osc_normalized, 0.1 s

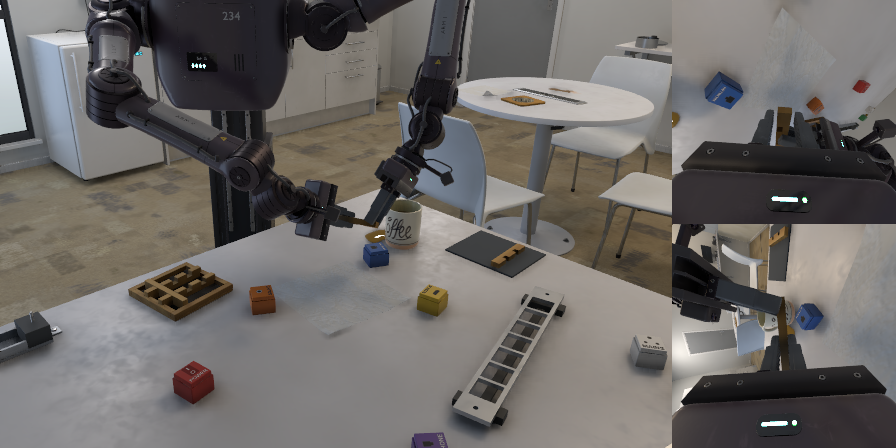R 314 279 128, -60 64 -47, 46 -20 -86, 11. L 324 333 134, 29 -50 -81, 79 -35 50, 29. Base. Camera 1435 242 640, -91 1 -42, 1 100 1

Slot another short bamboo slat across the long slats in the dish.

[0.000, 0.000, 0.000, 0.000, 0.000, 0.000, 1.00, 0.001, 0.005, 0.006, 0.000, 0.000, 0.000, 0.39, 0.000, 0.000, 0.000]
